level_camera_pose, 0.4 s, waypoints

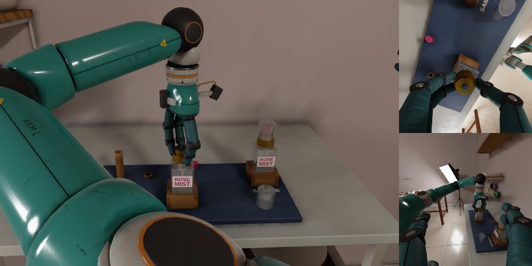R 347 108 457, -100 7 0, 0 -2 100, 126, tips 0 -75 146, 12 74 147, -12 74 147. L -29 303 559, 0 100 0, 43 1 -90, 30, tips 0 24 145, 12 -23 146, -12 -23 146. Base. Camera 430, 1 42 91, 100 -2 0
R587527364400507500500498600126t500500500i500500500m500500500 L493576390500600500543501410030t500500500i500500500m500500500 B500500500

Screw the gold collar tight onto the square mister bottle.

L493576390499600500472500404015t500484494i500513496m500513496
